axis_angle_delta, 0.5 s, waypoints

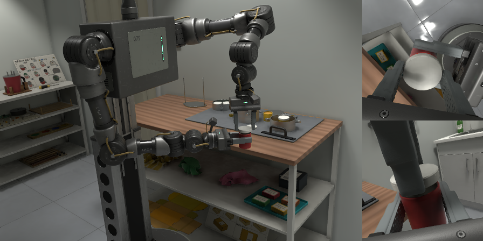R 475 136 932, 80 61 0, 61 -80 0, 47. L 468 132 973, 0 0 -100, -80 -61 0, 53. Base. Camera 1043 -1014 1438, -58 75 -32, 80 59 -7

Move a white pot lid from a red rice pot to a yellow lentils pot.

right position: 0.0 0.0 0.0; rotation: 0.68 -0.72 -0.13 0.3; gripper: 3.8
left position: -0.1 0.3 1.7; rotation: -0.11 0.99 0.02 0.3; gripper: 4.1
base: 0.0 0.0 0.0
